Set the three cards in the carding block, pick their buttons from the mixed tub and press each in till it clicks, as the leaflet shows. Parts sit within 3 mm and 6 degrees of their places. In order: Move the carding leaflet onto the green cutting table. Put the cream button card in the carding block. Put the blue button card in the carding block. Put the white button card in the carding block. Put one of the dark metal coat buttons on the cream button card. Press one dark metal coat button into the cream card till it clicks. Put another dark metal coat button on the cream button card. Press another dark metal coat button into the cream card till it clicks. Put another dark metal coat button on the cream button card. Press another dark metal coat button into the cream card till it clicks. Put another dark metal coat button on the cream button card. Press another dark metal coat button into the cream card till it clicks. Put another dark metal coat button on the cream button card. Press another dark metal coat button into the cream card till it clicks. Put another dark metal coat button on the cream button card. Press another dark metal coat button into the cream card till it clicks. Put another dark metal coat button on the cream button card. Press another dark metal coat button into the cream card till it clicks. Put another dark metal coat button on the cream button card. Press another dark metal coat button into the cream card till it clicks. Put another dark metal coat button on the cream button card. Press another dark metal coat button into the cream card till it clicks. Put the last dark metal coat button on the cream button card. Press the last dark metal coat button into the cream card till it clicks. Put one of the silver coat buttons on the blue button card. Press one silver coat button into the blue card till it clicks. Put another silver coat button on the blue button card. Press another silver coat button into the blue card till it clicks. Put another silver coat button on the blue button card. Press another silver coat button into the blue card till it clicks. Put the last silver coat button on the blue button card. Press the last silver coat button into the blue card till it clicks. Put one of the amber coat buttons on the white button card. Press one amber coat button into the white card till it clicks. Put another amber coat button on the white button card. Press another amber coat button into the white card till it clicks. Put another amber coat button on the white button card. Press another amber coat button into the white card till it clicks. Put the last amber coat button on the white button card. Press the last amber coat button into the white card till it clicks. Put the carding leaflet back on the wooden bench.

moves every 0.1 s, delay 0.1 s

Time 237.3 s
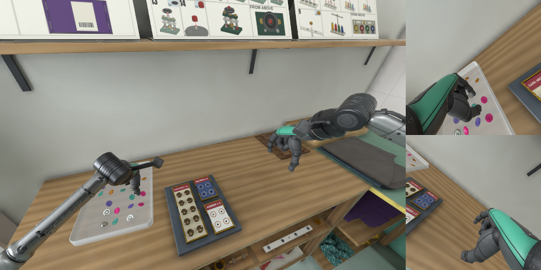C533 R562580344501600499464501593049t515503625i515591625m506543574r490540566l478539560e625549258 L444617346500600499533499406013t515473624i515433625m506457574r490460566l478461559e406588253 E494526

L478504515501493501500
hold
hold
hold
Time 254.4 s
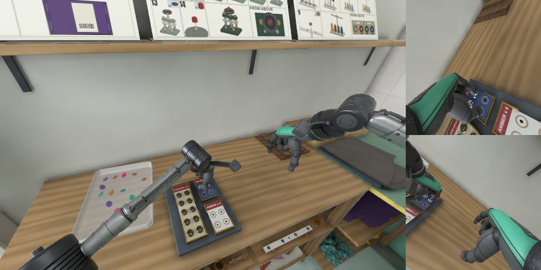C533 R562580344501600499464501593049t515503625i515591625m506543574r490540566l478539560e625549259 L508618348496599489474488404018t515476624i515431625m507456574r490460566l479461559e441586275 E494526

L499507499
Li499499501
L499506499498499501500
hold
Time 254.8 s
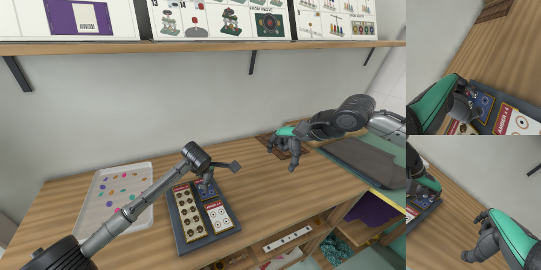C532 R562580344501600499464501593049t515503625i515591625m506543574r490540566l478539560e625549259 L508618349497599490474490404017t515476624i515431625m507456574r490460566l479461559e441587275 E494526

hold
L499501500t500499500i500500501
L497496499499501500500i500501500m500500499
L489490496500506500500t500498500m500500498r500500499l500500499e485498501
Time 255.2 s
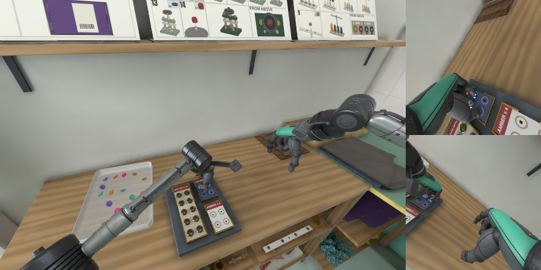C532 R562580344501600499464501593049t515503625i515591625m506543574r490540566l478539560e625549259 L508617348496599489474488404017t515476624i515431626m507456574r490460566l479461559e441586275 E494526

L477486492501512499500t500498500i500502499
L461489485502520498500i500501500
L449495480503527497500t500501500i500499500m500500501r500500501l500500501
L442498477503530497500t500499500i500501500r500500501l501500500
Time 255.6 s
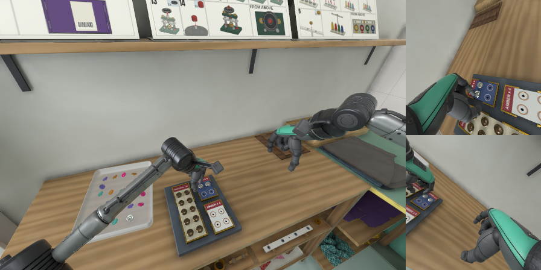C533 R562580344501600499464501593049t515503625i515591625m506543574r490540566l478539560e624549258 L497613344496600492455491411014t515474624i515433625m507456573r490460565l479461559e431586272 E494526

L441499477503531497500i500501500l500500501
L441500477503531497500t500499500i500501500
L441500477503531497500m500500499r500500499l500500499
L441502477502532498500t500499500
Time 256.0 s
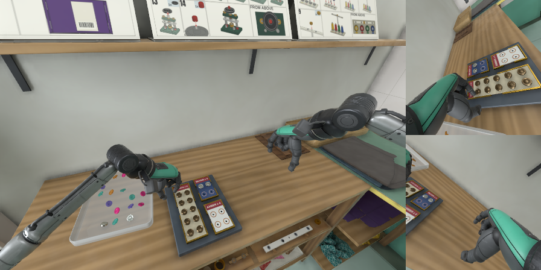C533 R562580344501600499464501593049t515503625i515591625m506543574r490540566l478539560e625549258 L474613335497600498422497438014t515473624i515433625m507456574r490460566l478461559e408586259 E494526

L441504477501533498500m499500501r500500501l501500500
L442506478500535499500m499500500r500499500
L442507478499535499500i500501500l500499500
L443508478499535500500m500500499r500500499
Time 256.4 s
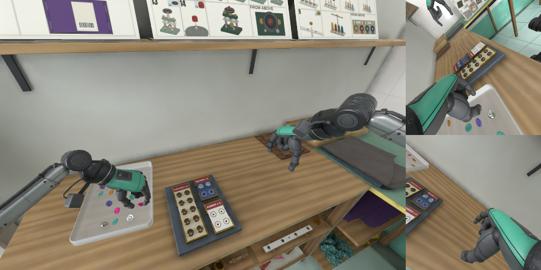C533 R562580344501600499464501593049t515503625i515591625m506543574r490540566l478539560e625549259 L450615326499600501402499480013t515472624i515433625m506456573r490460565l479461559e395580249 E494526

L444508479499534500500m500500499r500500499l500500499
L455507483499528500500m500500501r500500501l500501501
L467505488499520500500t500499500m500500501r500500501
L483503493499511500500t499500500m500500502l500500501
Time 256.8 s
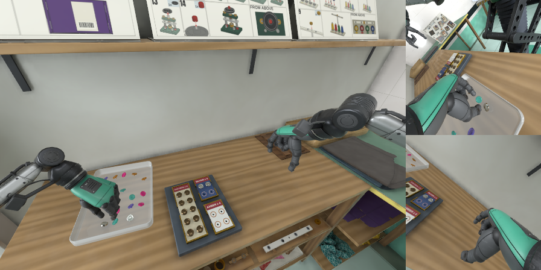C533 R562580344501600499464501593049t515503625i515591625m506543574r490540566l478539560e625549259 L430618318500600501402500522012t515472624i515434625m506456573r490460565l479461559e390575246 E494526

Lm500500501
Lt500501500
hold
L499500500
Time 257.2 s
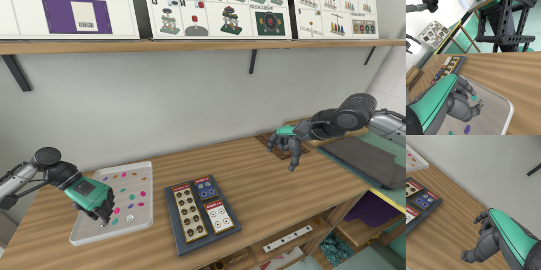C533 R562580344501600499464501593049t515503625i515591625m506543574r490540566l478539560e625549258 L427619317500600500404500528012t515472624i515434625m506456574r490460566l478461559e390574246 E494526

L499505500
L499510500
L500513500500501501500
L500512501
